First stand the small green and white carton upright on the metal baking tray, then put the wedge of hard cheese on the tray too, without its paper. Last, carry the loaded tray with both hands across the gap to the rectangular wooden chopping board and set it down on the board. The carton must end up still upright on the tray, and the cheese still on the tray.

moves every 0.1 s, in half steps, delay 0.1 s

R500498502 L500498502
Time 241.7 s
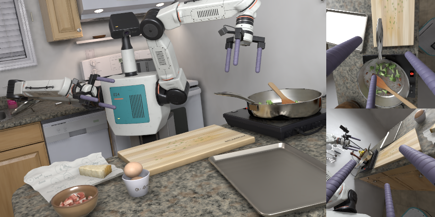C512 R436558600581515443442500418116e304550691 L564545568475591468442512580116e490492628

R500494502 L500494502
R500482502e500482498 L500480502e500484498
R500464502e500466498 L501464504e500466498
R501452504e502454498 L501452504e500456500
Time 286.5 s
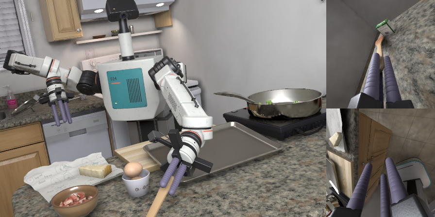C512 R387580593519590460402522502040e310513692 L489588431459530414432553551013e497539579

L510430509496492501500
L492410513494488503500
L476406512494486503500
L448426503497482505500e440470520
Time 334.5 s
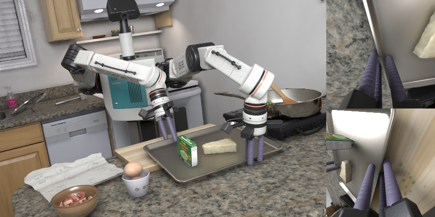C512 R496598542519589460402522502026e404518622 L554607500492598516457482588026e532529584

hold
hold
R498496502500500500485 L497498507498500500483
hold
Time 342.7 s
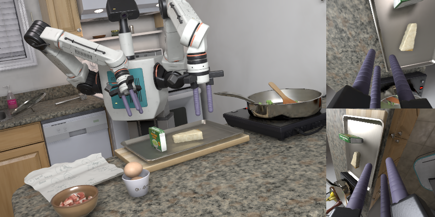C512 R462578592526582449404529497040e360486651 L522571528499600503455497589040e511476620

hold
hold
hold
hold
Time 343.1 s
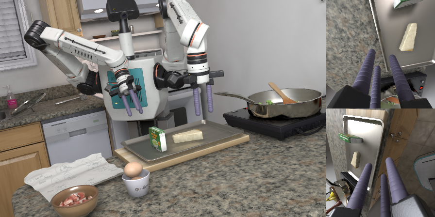C512 R462578592526582449404529497040e360486651 L522571528499600503455497589040e511476620

done
